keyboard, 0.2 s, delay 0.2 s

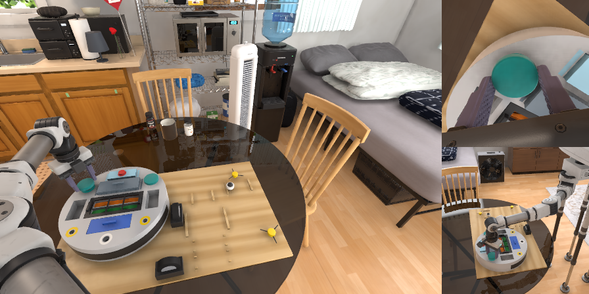R -480 542 495, 0 100 0, 55 0 83, 52. Base. Camera 656, 0 61 79, 100 0 0

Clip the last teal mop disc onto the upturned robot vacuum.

> f10 x10
